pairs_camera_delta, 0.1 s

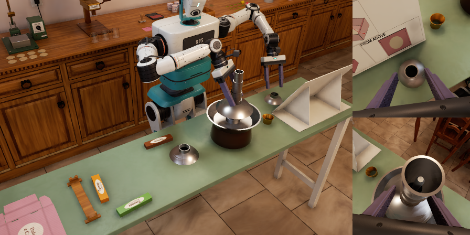R 268 -84 1463, 44 85 29, -51 50 -70, 82. L 552 -178 1832, 10 98 15, -98 12 -17, 70. Base. Camera 1017, 0 -81 -59

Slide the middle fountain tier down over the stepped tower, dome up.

R: position x=-16 y=-11 z=+3 | L: position x=+0 y=+0 z=+0 | base forward=+0 left=+0 turn_left=+0.0
